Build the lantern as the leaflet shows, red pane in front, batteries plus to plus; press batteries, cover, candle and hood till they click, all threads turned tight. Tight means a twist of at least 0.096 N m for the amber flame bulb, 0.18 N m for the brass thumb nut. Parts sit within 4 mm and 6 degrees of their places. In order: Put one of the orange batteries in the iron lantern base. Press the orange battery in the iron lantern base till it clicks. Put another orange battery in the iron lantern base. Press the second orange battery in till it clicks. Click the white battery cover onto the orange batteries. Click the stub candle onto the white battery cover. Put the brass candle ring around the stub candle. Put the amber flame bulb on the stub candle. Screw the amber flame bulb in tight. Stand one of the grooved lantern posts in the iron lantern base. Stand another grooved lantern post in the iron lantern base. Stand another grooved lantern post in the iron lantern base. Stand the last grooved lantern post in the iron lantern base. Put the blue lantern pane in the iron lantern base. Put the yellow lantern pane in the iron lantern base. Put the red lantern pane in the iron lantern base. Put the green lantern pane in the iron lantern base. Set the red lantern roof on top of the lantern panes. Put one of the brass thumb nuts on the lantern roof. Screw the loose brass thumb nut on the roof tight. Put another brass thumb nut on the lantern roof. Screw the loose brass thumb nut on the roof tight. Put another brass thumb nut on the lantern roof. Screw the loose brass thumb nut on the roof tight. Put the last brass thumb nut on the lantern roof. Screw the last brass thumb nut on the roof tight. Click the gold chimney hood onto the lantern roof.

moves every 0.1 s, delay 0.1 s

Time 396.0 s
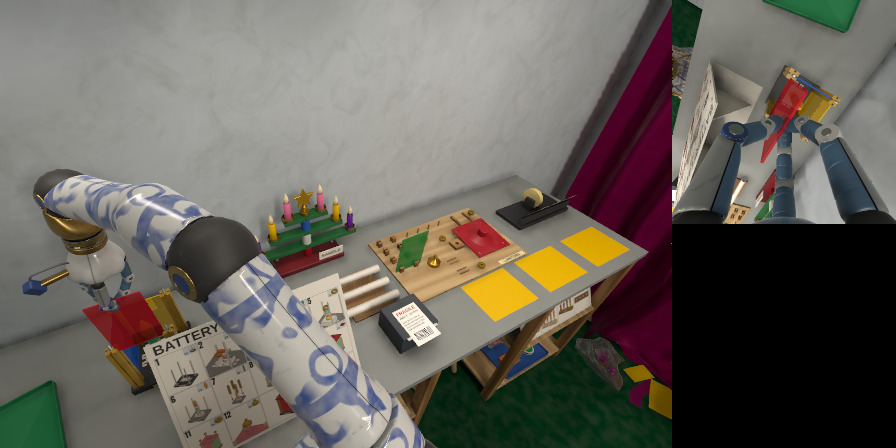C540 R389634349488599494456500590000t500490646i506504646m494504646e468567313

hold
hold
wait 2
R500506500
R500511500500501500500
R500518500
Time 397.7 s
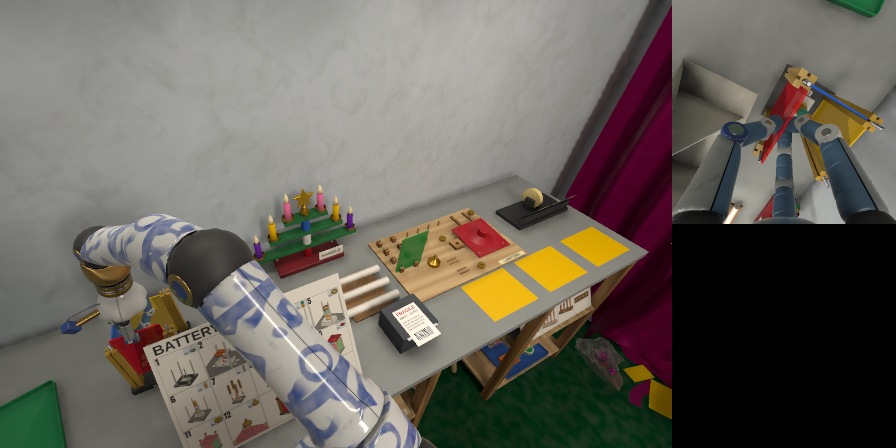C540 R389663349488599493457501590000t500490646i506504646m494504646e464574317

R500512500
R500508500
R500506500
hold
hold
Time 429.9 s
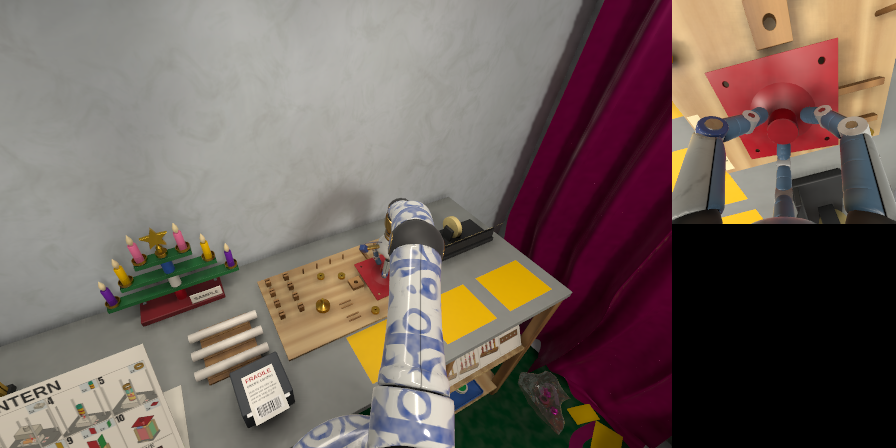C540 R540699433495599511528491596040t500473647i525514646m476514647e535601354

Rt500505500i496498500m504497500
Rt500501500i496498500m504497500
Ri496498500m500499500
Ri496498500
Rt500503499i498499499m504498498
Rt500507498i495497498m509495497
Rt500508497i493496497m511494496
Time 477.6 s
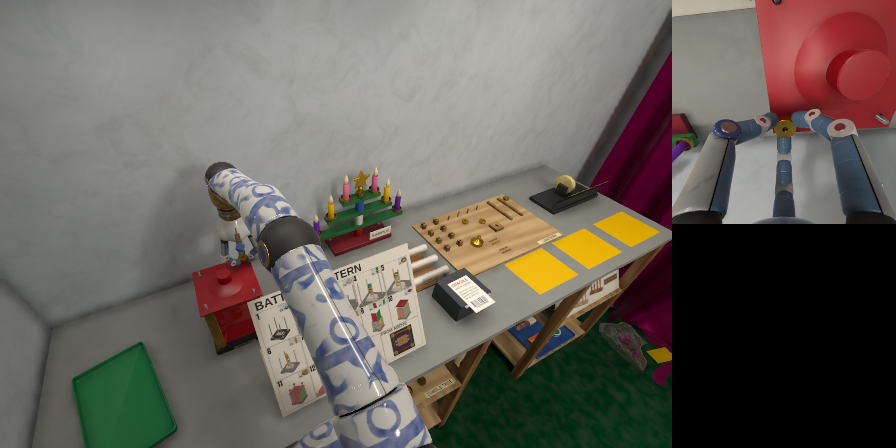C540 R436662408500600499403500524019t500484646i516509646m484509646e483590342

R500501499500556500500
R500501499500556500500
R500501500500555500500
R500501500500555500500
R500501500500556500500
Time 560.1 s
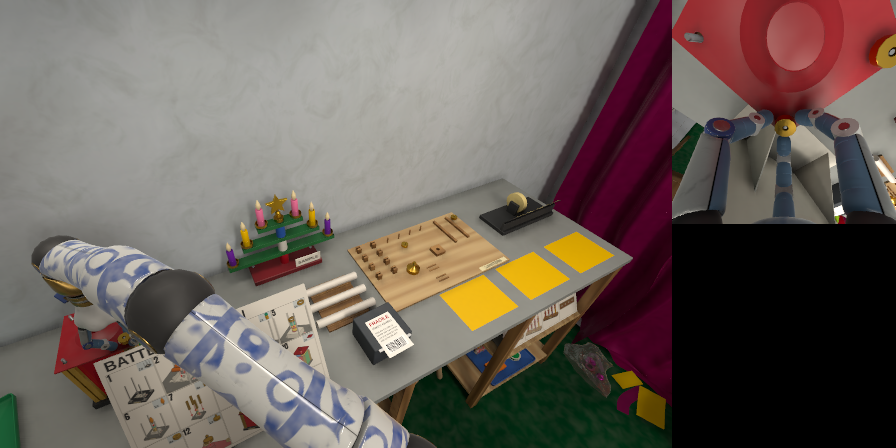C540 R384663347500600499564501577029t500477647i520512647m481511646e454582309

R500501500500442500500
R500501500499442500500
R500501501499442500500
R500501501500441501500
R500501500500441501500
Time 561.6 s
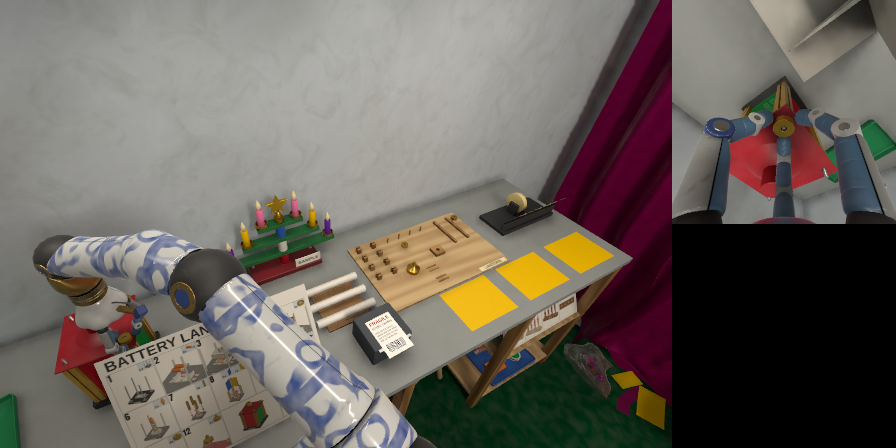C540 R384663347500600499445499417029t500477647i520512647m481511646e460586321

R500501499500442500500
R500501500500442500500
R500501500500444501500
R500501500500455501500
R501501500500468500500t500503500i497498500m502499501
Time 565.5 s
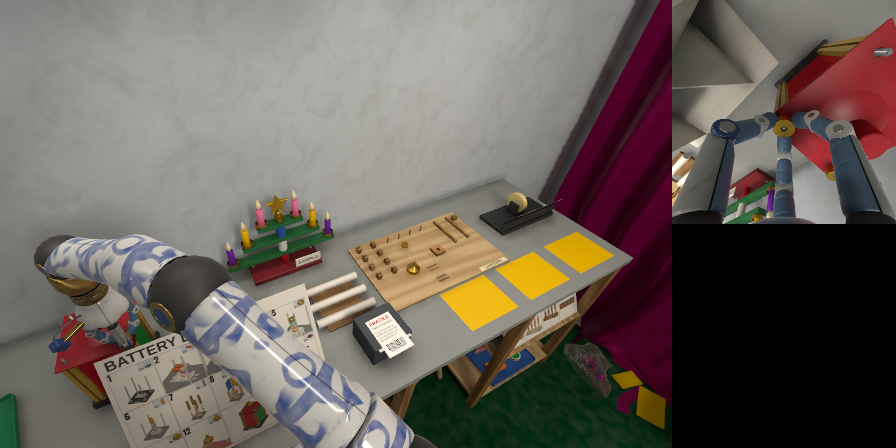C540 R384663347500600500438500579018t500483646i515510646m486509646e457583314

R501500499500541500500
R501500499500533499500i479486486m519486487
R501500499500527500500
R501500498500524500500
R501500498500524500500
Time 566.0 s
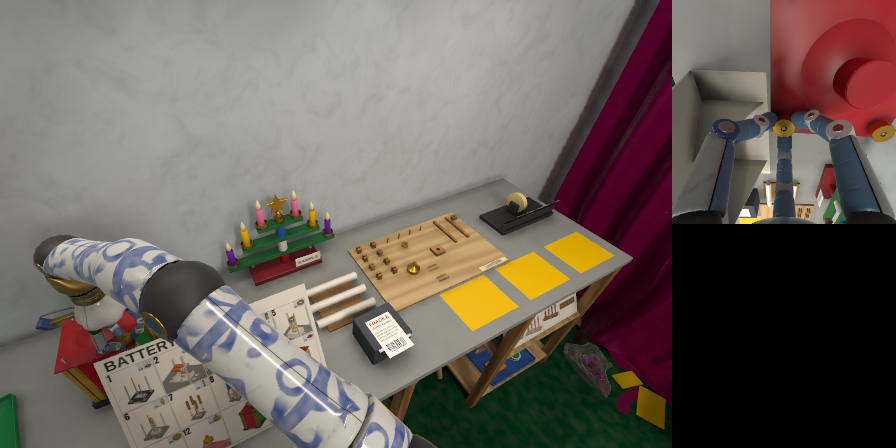C540 R384663347500600499506501600018t500483646i515509646m487509646e455583312

R500500498500524500500
R500500498500524500500m517485488
R500500499500524500500
R500500499500524499500
R500500498500524499500
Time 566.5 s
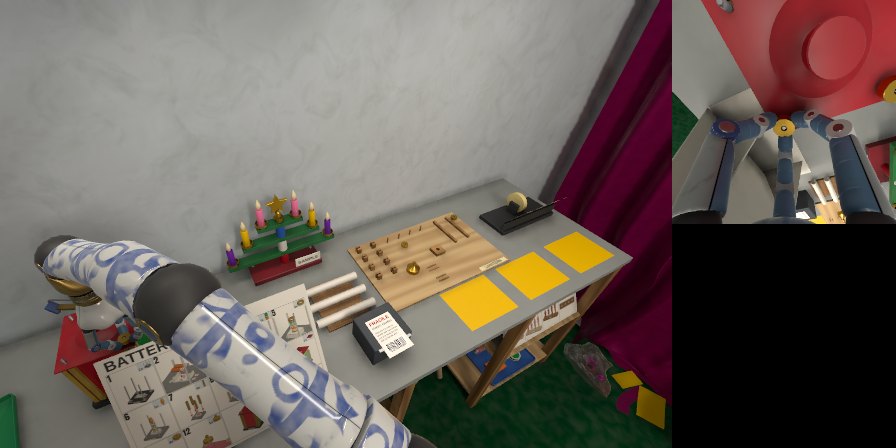C540 R384663347499600499549501587018t500483646i516508646m487509646e454582310

R500500498500524500500t500515493i479489488m514485490
R500500499500524500500t500517492i477489487m516483488
R500500499500524500500i476491486m514481488
R499500499500524500500i475491486
R499500499500524500500i475492486
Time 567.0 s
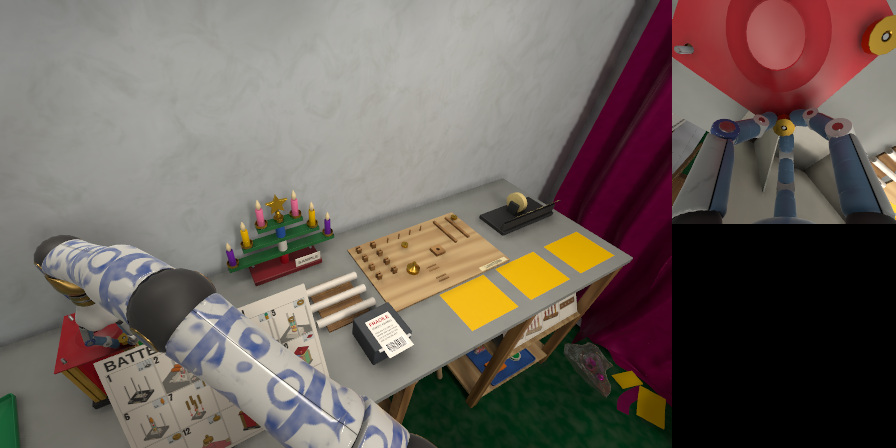C540 R384663347500600499582501558018t500482646i517506646m489511646e453583308

R500500499501524500500
R500500499501524500500m514480488
R499500499500524500500
R499500499500524500500i475492486m513479488
R499500500500524500500
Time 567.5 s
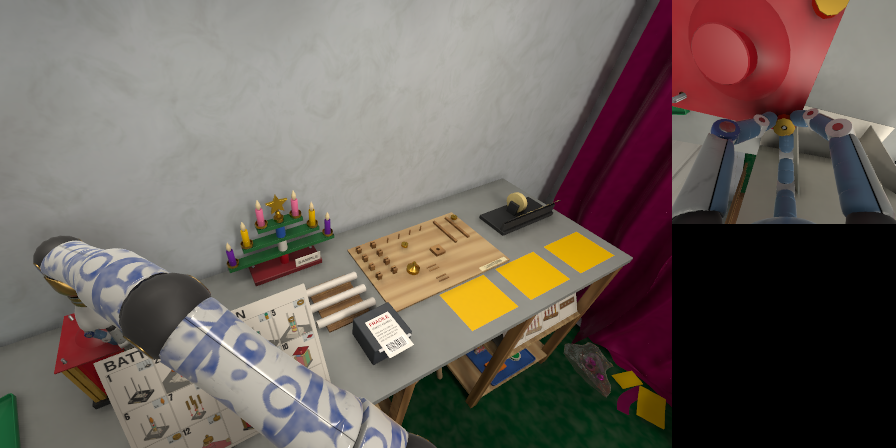C540 R384663347500600499599501517018t500482646i517507646m488510646e452582306

R500500500500523500500
R500500500500515500500t501517492m512478488
hold
R500501500500499500500
Rt501518491i475493486m511477487
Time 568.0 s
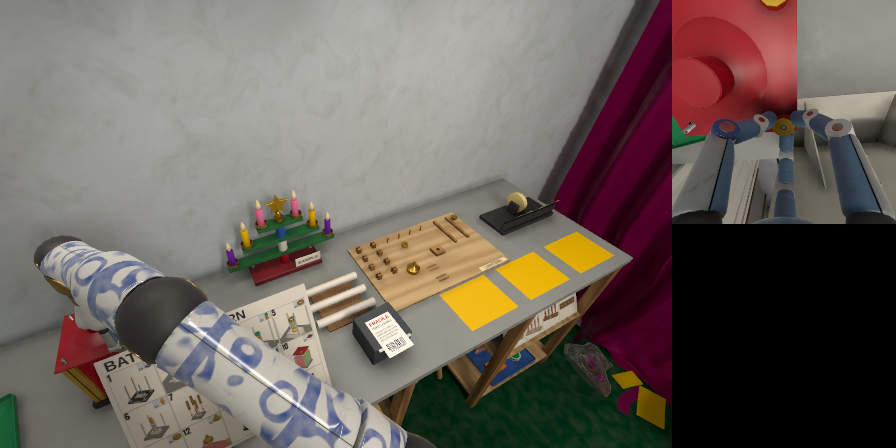C540 R384663347499600499599500487018t500482647i516507646m488510646e452583305

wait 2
Rt501518491i475493486m511476487
Rt501514493i481493490m511481490
Rt500506498i492498497m504494497
Rt500499500i501500500m499500500
Rt500499500m499500500
Rt500498500i501501500m498500500
Rt500498500i501501500m498500500
Rt500495500i504503500m494501500
Rm493501500
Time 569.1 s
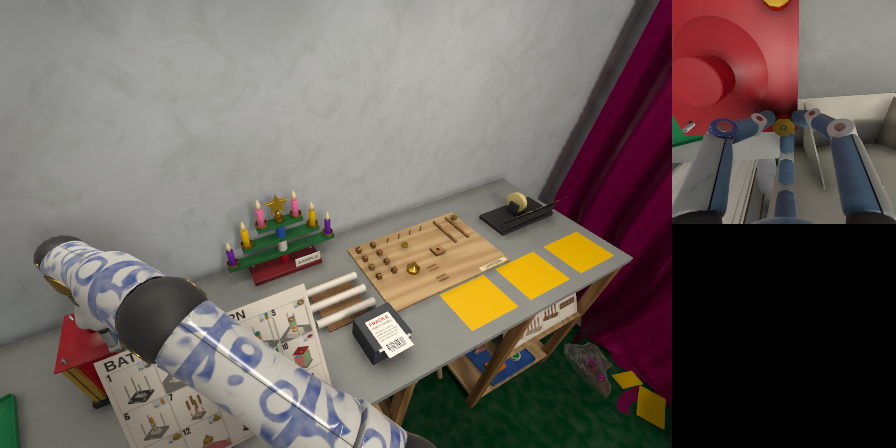C540 R384663347499600499599500488023t500479647i518509647m486512646e452583305

Rt500495499
Rm497500500
R501499500t500499500i500501500
R501489500t500501500
R502477502500499500500t500501501i501501500m498500501
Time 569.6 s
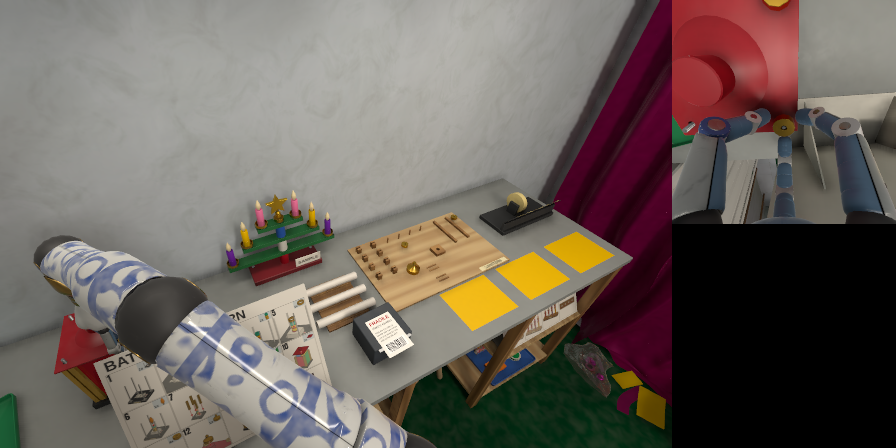C540 R384663347499600499599500488033t500474646i521512647m480513646e452582305

R509478510500493500500m498500500
R518486519500486500500
R524496524499483500500
R525502525500482500500
R525505526500481500500
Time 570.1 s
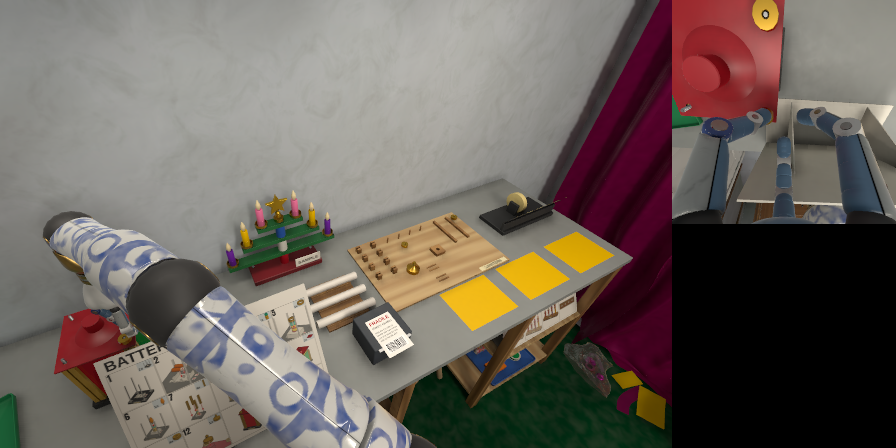C540 R390654354499600499600501505034t500475647i522513647m478513646e456577308

R525505526500481500500
R525505526500482499500
R525505525500482499500
R525506525500482500500
R525506526500481500500
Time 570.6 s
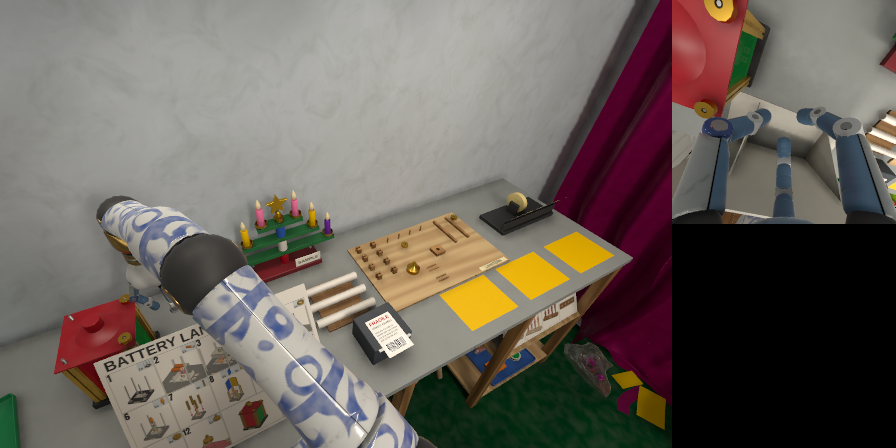C540 R405657369500600499591500542035t500475647i522513647m478513646e465574318

R524505525500481500500
R524505525500482500500
R525505526500482500500
R525505526500481500500
R524505525500481500500
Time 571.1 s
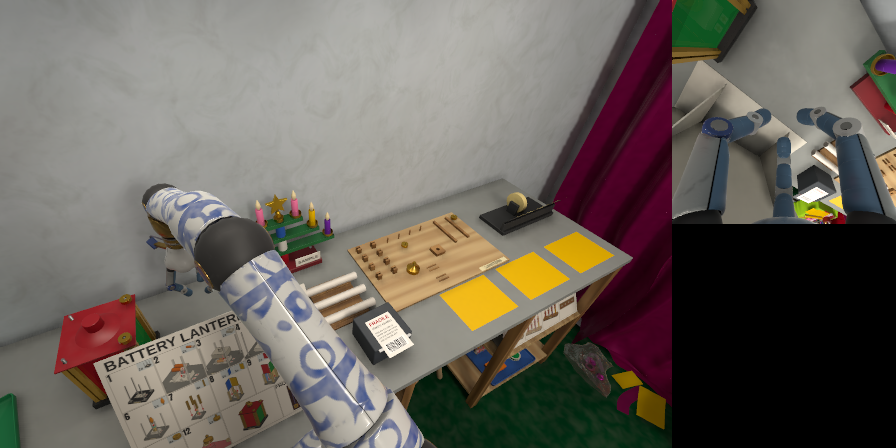C540 R417659381500600499573500568035t500475647i522513647m478513646e470575324

R524505525500482500500
R525505525500482500500
R525506525500482500500
R524506525500482500500
R524507524500481500500
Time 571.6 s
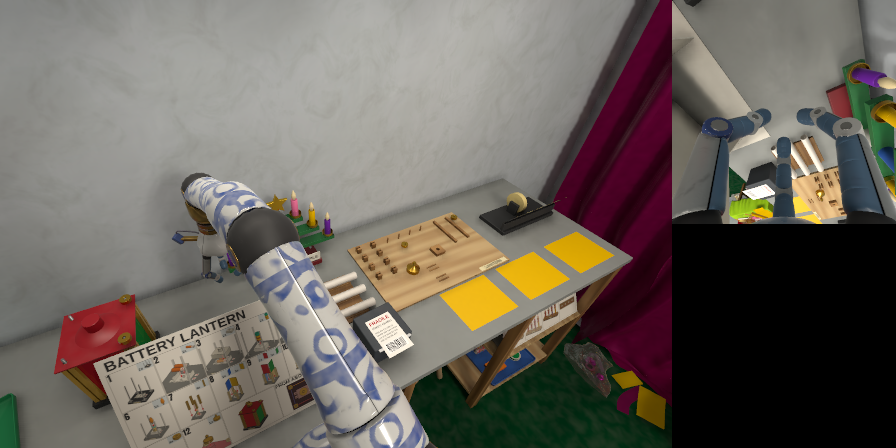C540 R431661396500600499543501590035t500475647i522513647m478513646e478580334

R524508522500481500500
R523510521500482500500
R523512519500482500500
R523513517501481500500
R523514515501481501500
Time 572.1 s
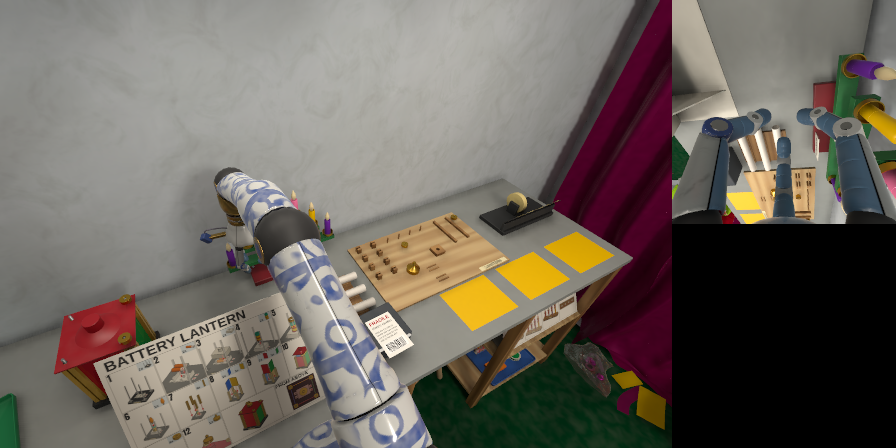C540 R442665407501600499513501599035t500475647i522513647m478513646e483584340

R522516514500482501500
R521518513500482500500
R522519511500482500500
R522519510500482500500
R521519511500481500500
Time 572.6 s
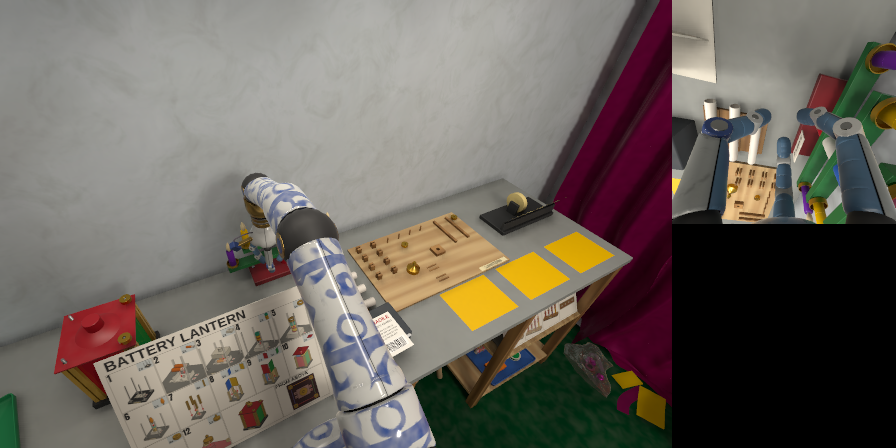C540 R454674415500600500478500598035t500475647i522513647m478513646e490588345

R521520511500481500500
R522519511500482500500
R522519510500482500500
R521519510500482500500
R516516508500486500500
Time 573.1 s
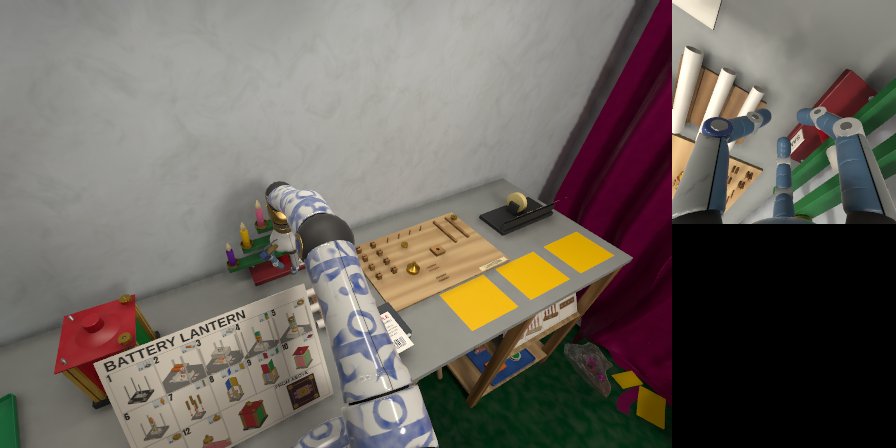C540 R466684420500600500446501584035t500475647i522513647m478513646e497595350

R511511506501490500500
R506505503501495500500
hold
hold
hold
R500501500 B500497500
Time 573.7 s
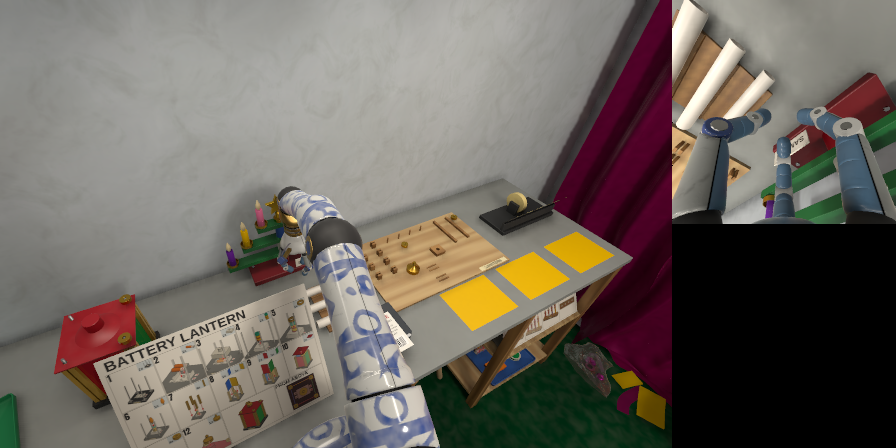C540 R471688423500600500434500575035t500475647i522513647m478513646e500599352

B500490500
B500483500
B500476500
B500469500
B500462500
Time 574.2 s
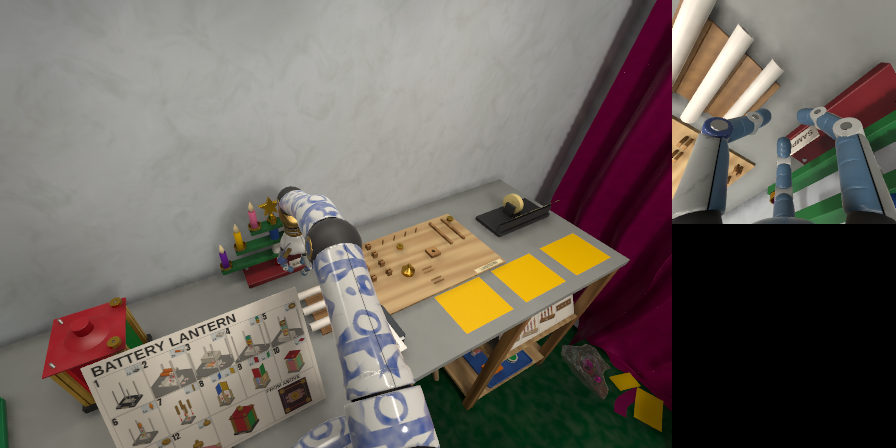C540 R471688423500600500434500575035t500475647i522513647m478513646e500599352

B500456500
B500451500
B500447501
B500444501
B499441500
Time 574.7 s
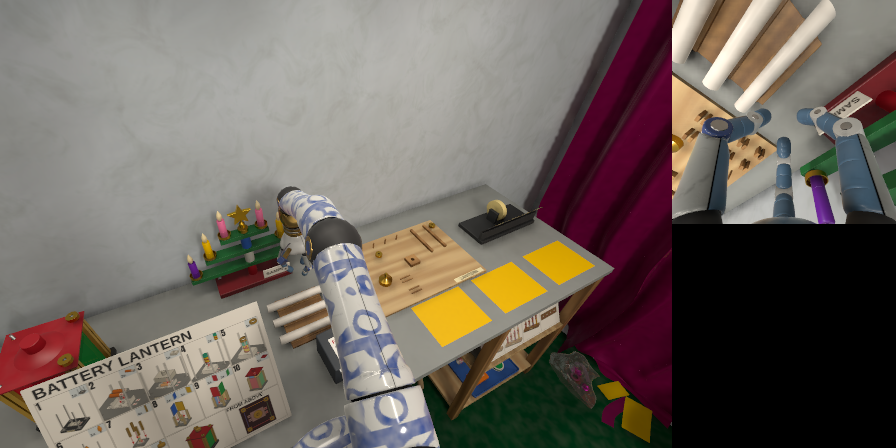C540 R471688423500600500434500575035t500475647i522513647m478513646e500599352

B499439500
B500439500
B500439500
B500441500
B500444500
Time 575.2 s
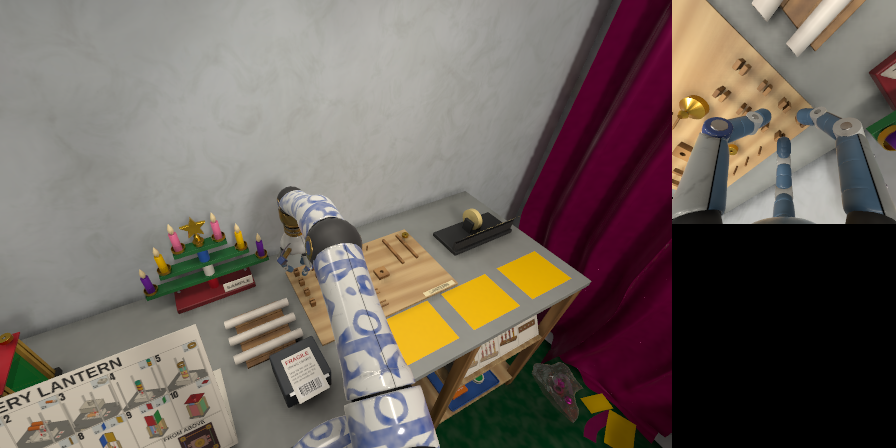C540 R471688423500600500434500575035t500475647i522513647m478513646e500599352

B500447500
B500451500
B500456500
B500462500
B500468500
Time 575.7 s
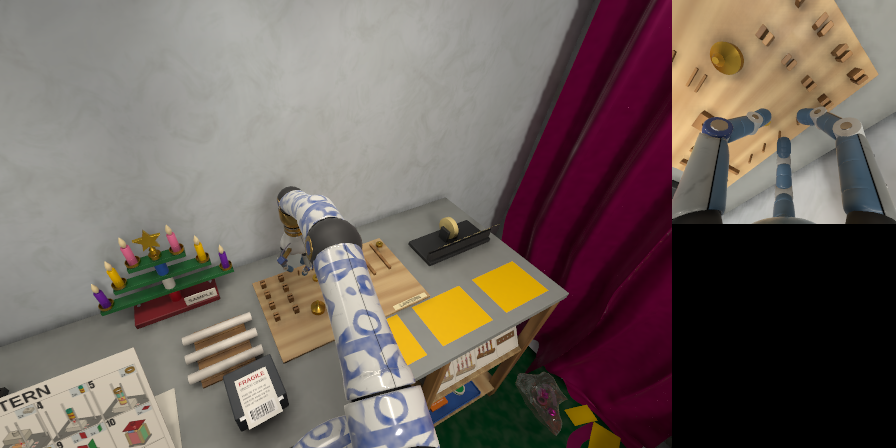C540 R471688423500600500434500575035t500475647i522513647m478513646e499599352

B500475500
B500483500
B500491500
hold
hold
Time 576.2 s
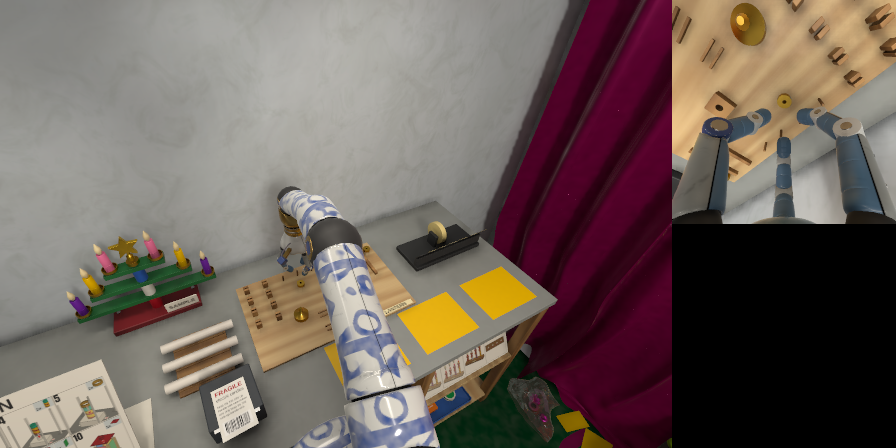C540 R471688423500600500434500575035t500475647i522513647m478513646e499599352

hold
hold
R499516500
R497528500
R498522501
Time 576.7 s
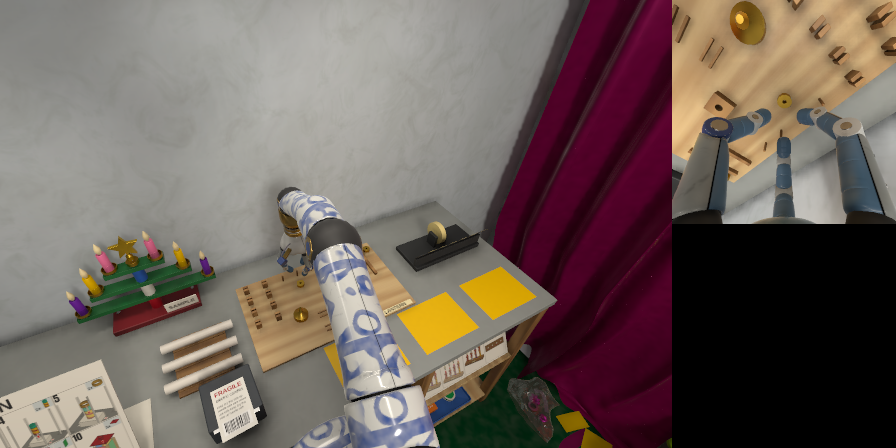C540 R471690423500600500434500575035t500475647i522513647m478513646e499600352

R500508500
hold
R500501500
hold
hold
hold
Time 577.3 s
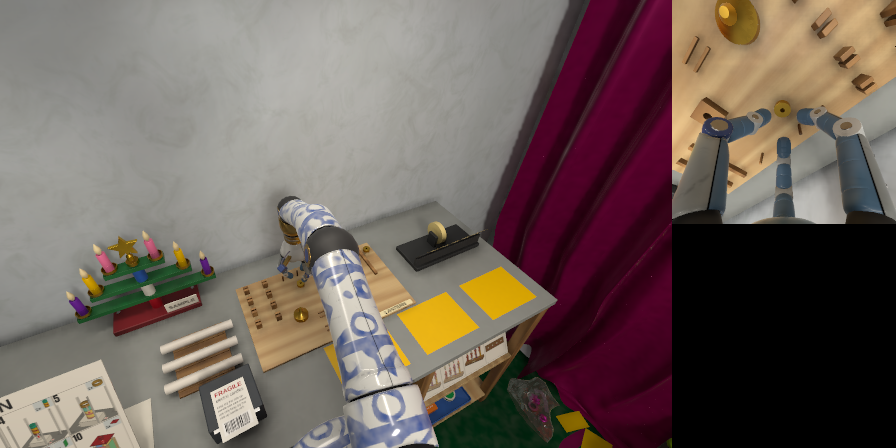C540 R470696423500600500434500575035t500475647i522513647m478513646e499604353

R501511500500500501500
R501521499501500502500
R501525499
R500522499
R500516500
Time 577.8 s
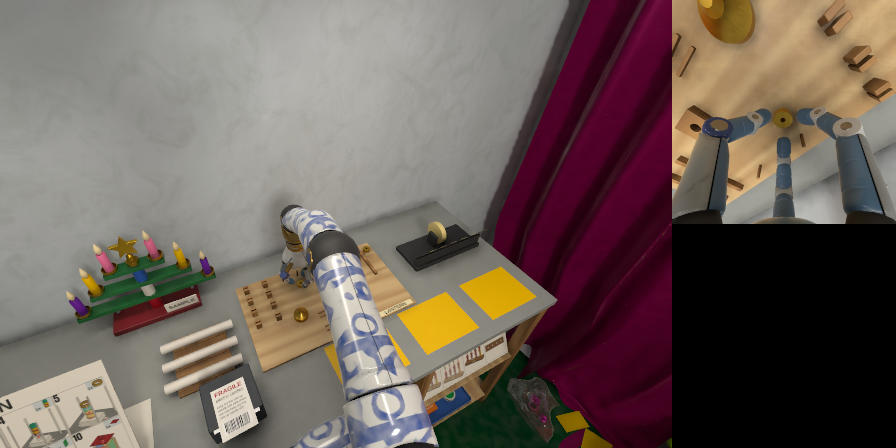C540 R471705423499600501434499575035t500475647i522513647m478513646e499609354

R500509501
R500504500
hold
hold
Rt500504500i497498500m502499501
Rt500506500i495497500m504498501
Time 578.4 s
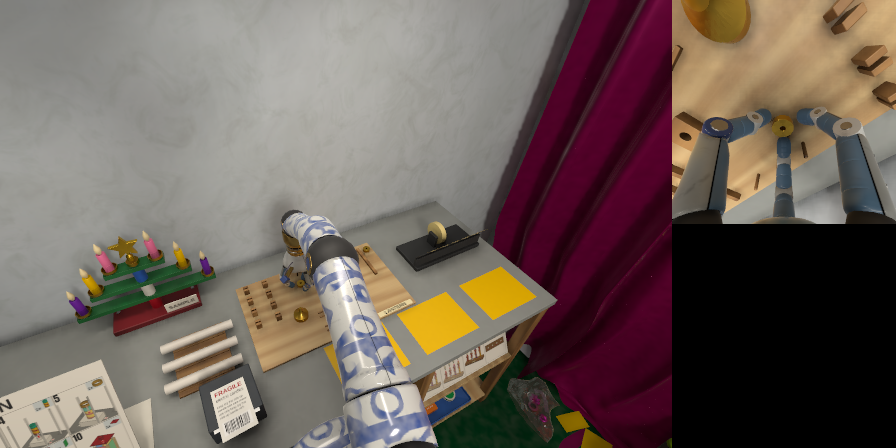C540 R471707423499600501434498575035t500475647i522513647m478513646e499610354

Rt500506499m504498500
Rt500506500i495497500m505497500
Rt500506500i495497500m505497500
Rt500505500i495497500m505497500
Rt500502499i497499499m502499499
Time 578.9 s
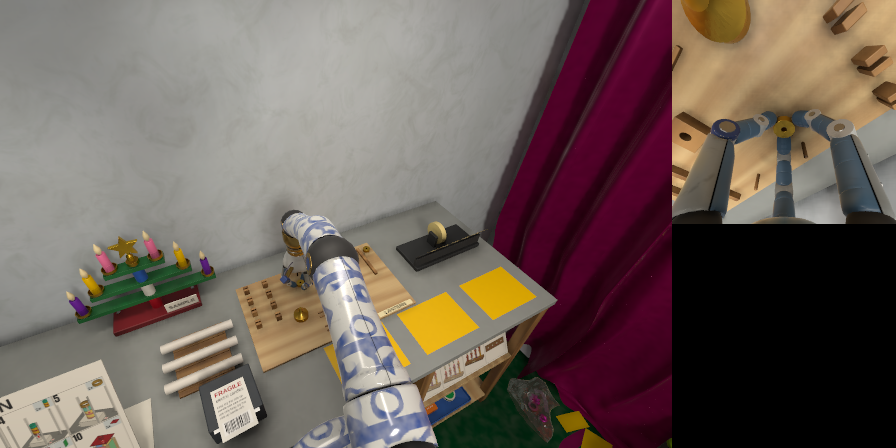C540 R471707423499600501434498575022t500482647i517510647m483510647e499610354

Rt500505497i493496496m506496496
Rt500509496i489494494m511494494
Rt500510495i488493493m512493493
Rm512494494
hold
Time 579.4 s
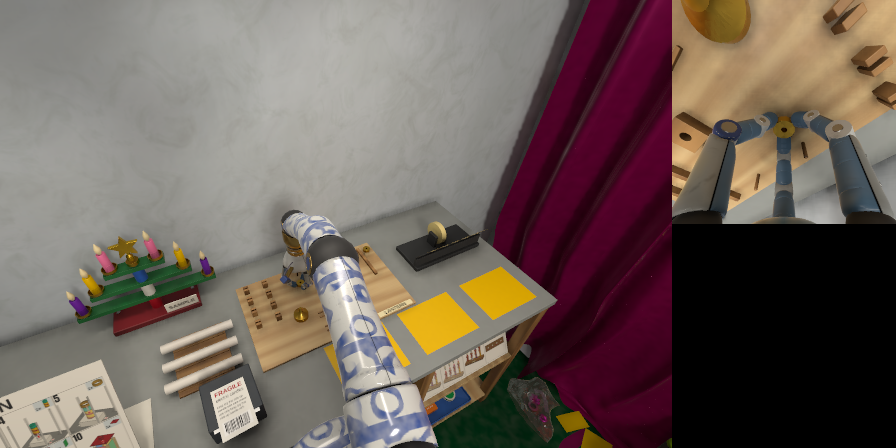C540 R471707423499600501434498575019t500483647i515509647m484509647e499610354

hold
R499491499500497500500
R496481498500494500500
R493478497500489500500
R489480495500484500500
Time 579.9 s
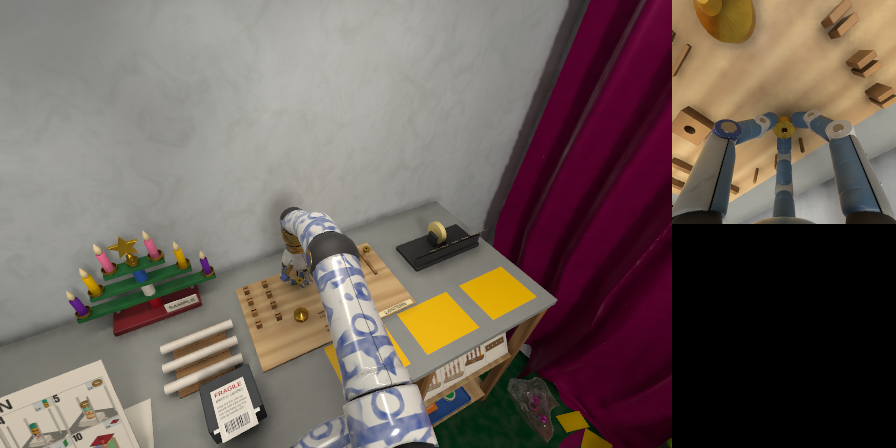C540 R470703423499600501431498572019t500483647i515509647m484510646e499607353

R488481495500482500500
R488481494500482500500
R488481494499482500500
R488481495499481500500
R489481495500481499500
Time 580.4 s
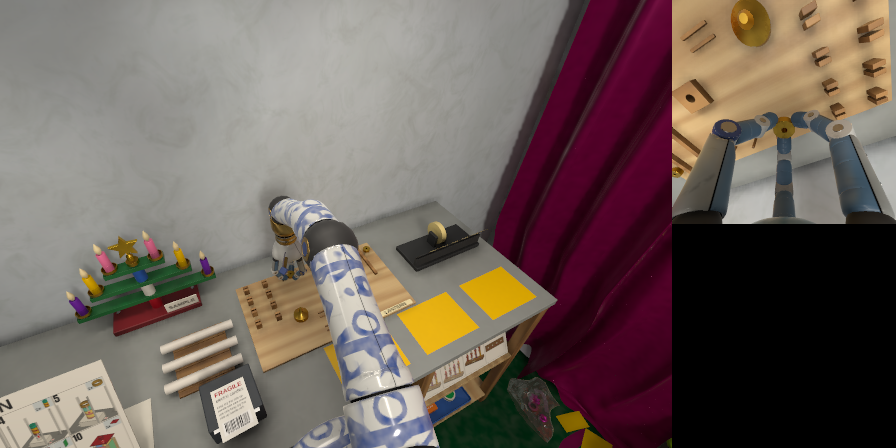C540 R464692420498600501412498547019t500483646i515509647m484510646e498599352

R488481495500482500500
R488481494500482500500
R488481495500482500500
R488481494500482500500
R488482494499481500500
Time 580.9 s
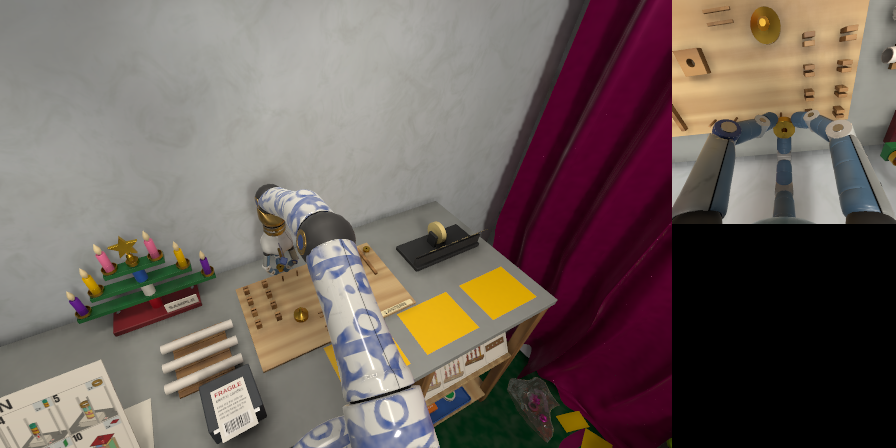C540 R457681417499600501401499514019t500483646i515509647m484510646e496593349

R488482494499481499500
R488481495500482499500i489492494m511493494
R488481495500482500500
R489481495500482500500
R488481495500482500500
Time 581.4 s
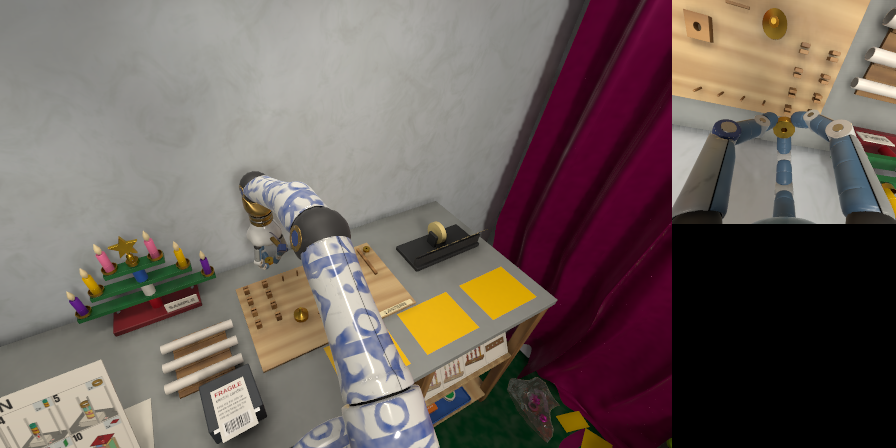C540 R451671414499600500402499479019t500483647i516509647m484509646e494589347

R487481494500482500500
R488481494499482500500
R488481495500481500500
R489482495500481499500
R488481494500482499500
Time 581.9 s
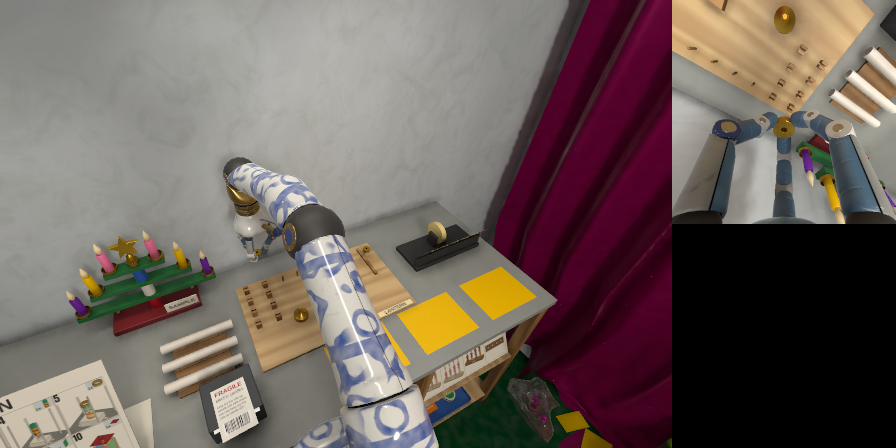C540 R445660411499600500415500447019t500483647i516509647m484509646e492586345

R488482494499482500500
R489483495500483500500
R491487496500486500500
R494491497500491500500
R497496498500496500500
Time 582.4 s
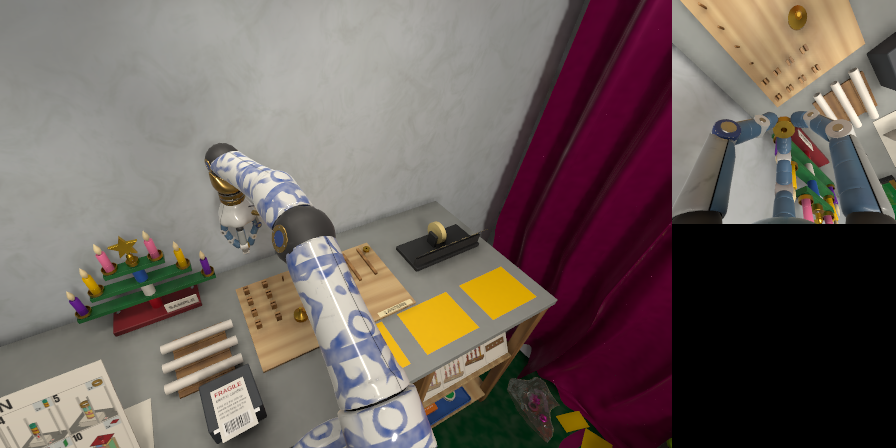C540 R439650408500600500436500424019t500483647i516509647m484509646e488586343

Rm510493495
hold
hold
hold
R501501500
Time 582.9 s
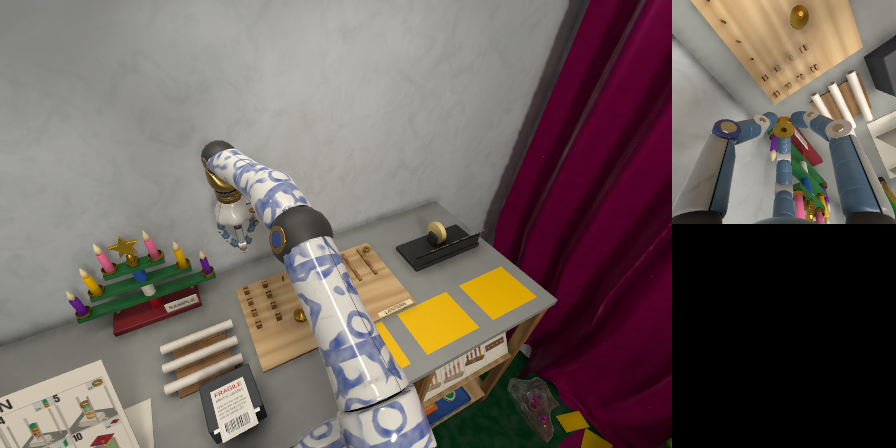C540 R438649408500600500438500421019t500483647i516509647m484509646e488586343

hold
R501501500
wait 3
B500502500
B500505500
B500509500
B500512500
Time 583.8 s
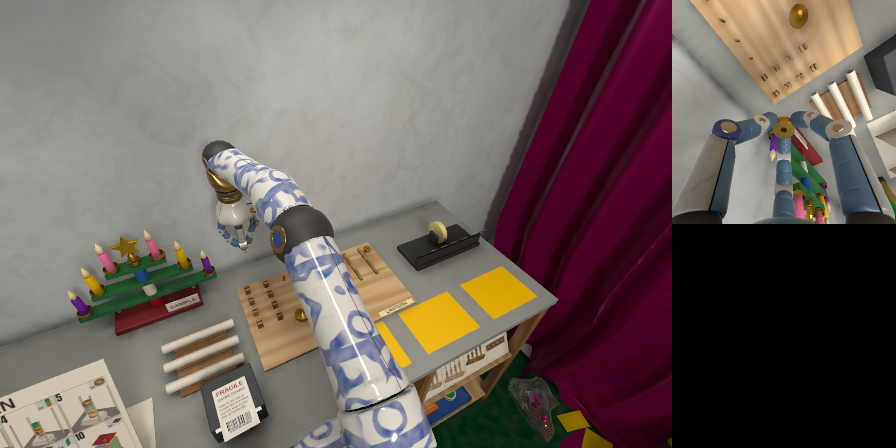C540 R438649408500600500438500421019t500483647i516508647m484509646e488585343

B500516500
B500520500
B500524500
B500527501
B500531501
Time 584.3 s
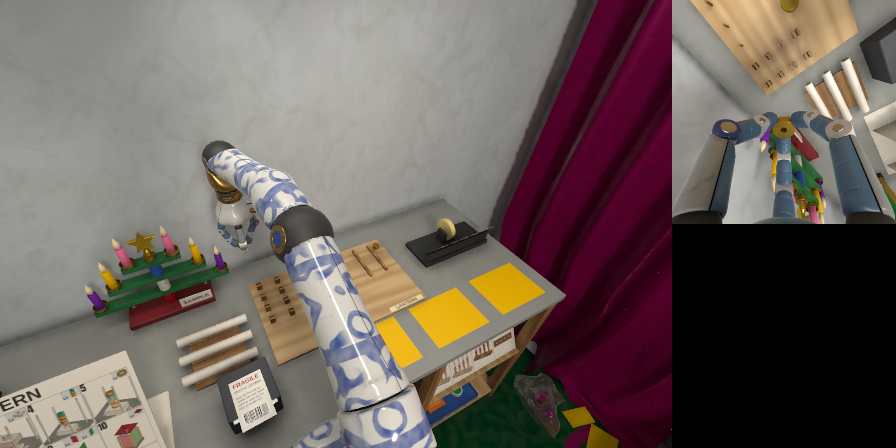C540 R438649408500600500438500421019t500483647i516508647m484509646e489585344

B500534500
B499537500
B499539500
B500542500
B500545500
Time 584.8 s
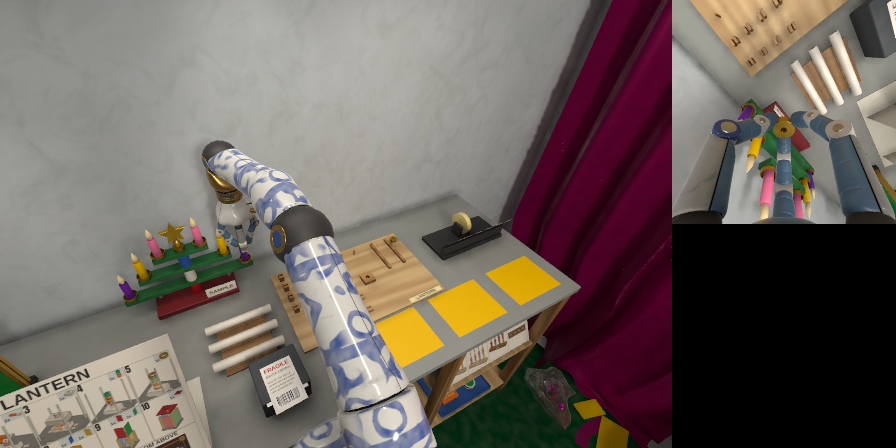C540 R438649408500600500438500421019t500483647i516508647m484509646e490586344

B500548501
B500550501
B500552500
B500554500
B500555501
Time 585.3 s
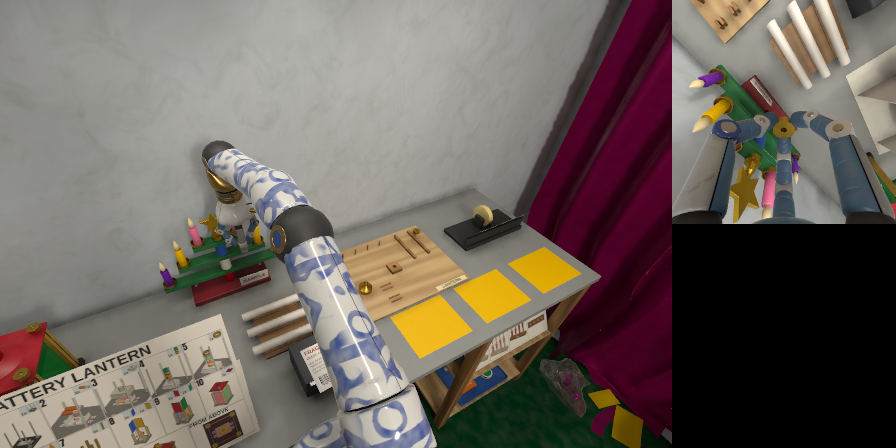C540 R438649408500600500438500421019t500483647i516508647m484509646e488585343

B499556501
B499557500
B500559500
B500559501
B500559501
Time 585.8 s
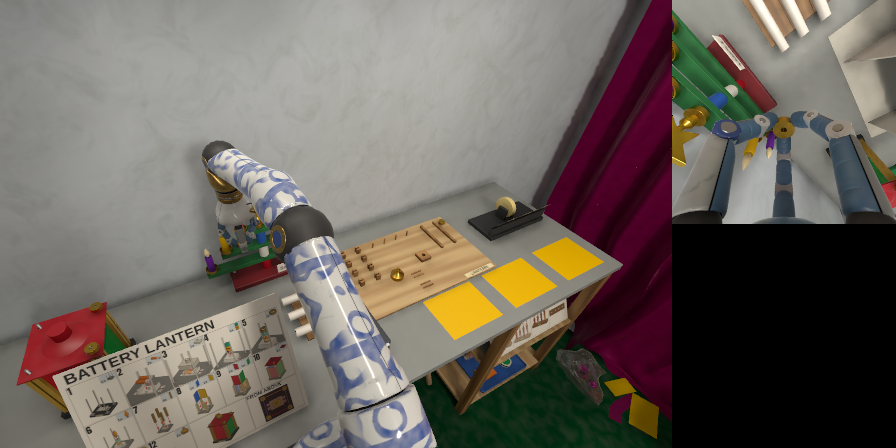C540 R438649408500600500438500421019t500483647i516509647m484509646e491585344

B500560500
B500560500
B499559501
B499558501
B500558500
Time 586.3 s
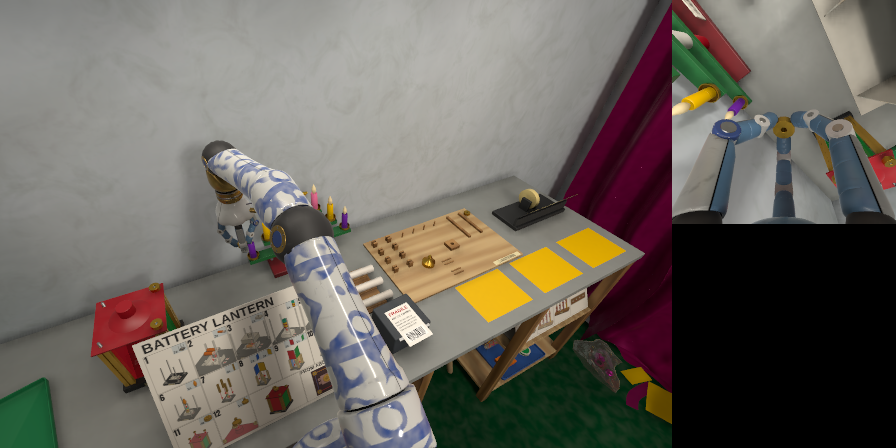C540 R438649408500600500438500421019t500483647i516509647m484509646e491585345

B500557500
B500556500
B500554501
B500552501
B499550500
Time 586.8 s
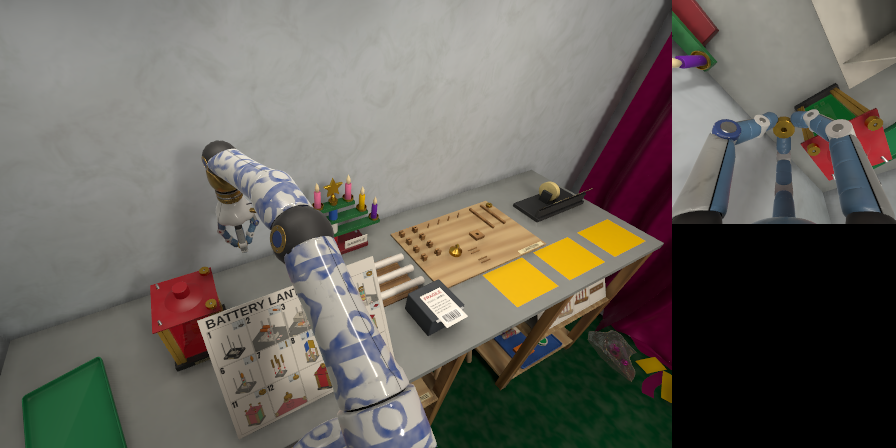C540 R438649408500600500438500421019t500483647i516509647m484509646e490585344

B499548500
B500546500
B500543501
B500541501
B500537500
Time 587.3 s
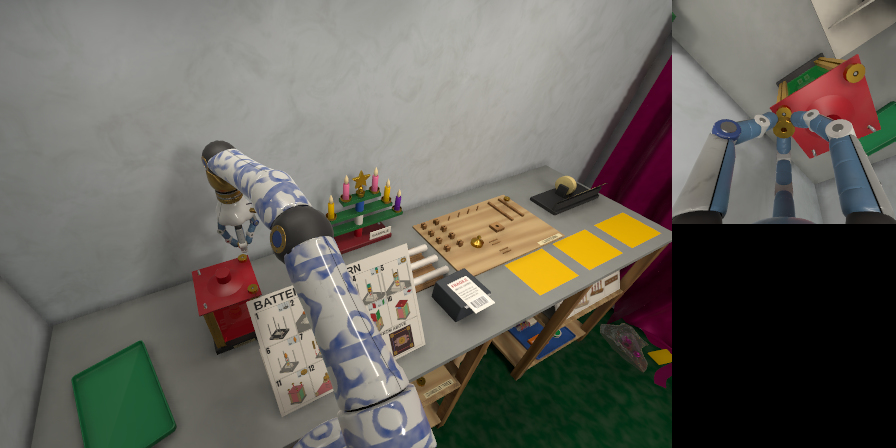C540 R438649408500600500438500421019t500483647i516509647m484509646e490585344

B500534500
B500531500
B500528500
B500524500
B500521500
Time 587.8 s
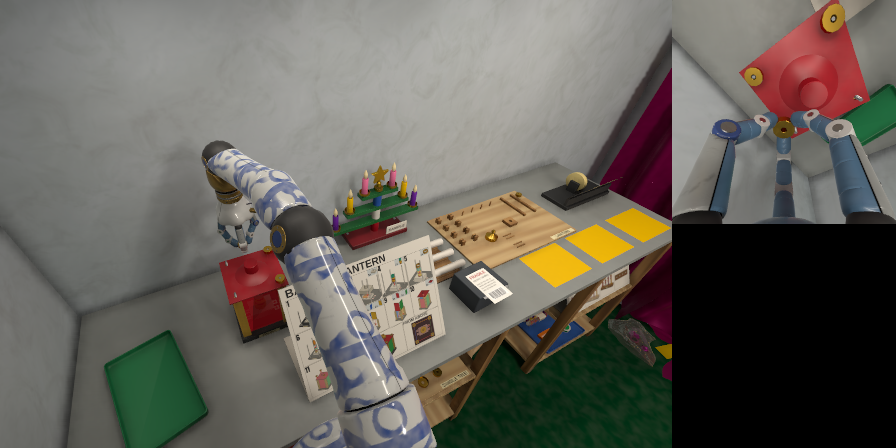C540 R438649408500600500438500421019t500483647i516509647m484509646e489585344

B500517500
B500513500
B500510500
B500506500
hold
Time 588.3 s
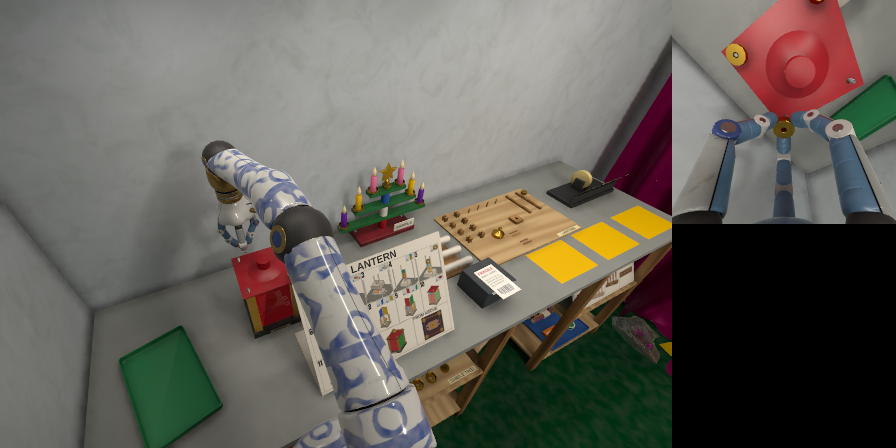C540 R438649408500600500438500421019t500483647i516509647m484509646e488585343

hold
hold
hold
R491515501
R484527502
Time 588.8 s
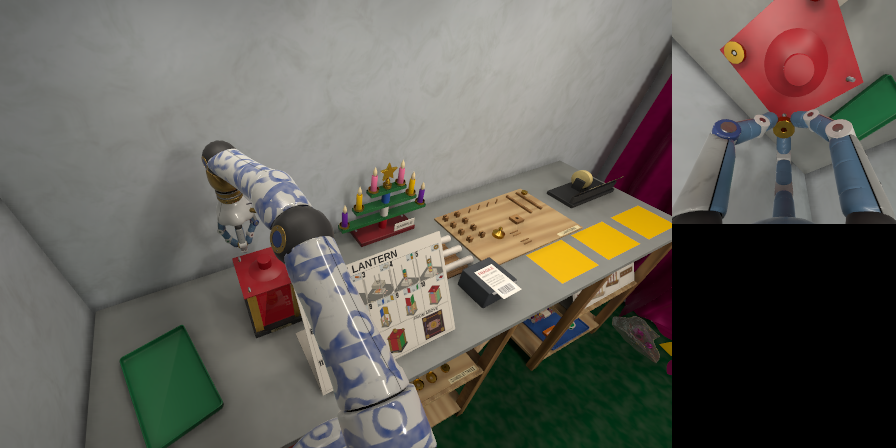C540 R438649408500600501438500421019t500483647i516508647m484509646e488585343

R486522502
hold
hold
R500501499
hold
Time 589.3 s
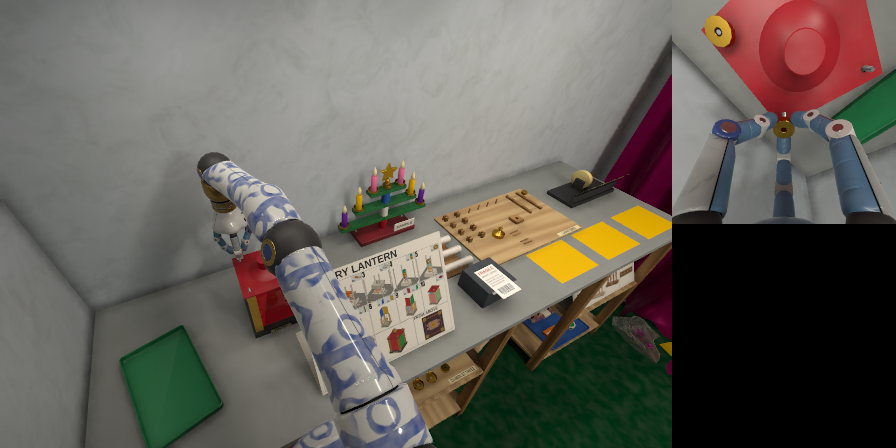C540 R433657408500600500438500421019t500483647i516508647m484509646e483593344

hold
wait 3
R500502500
R500503500
R500505500
R500505500
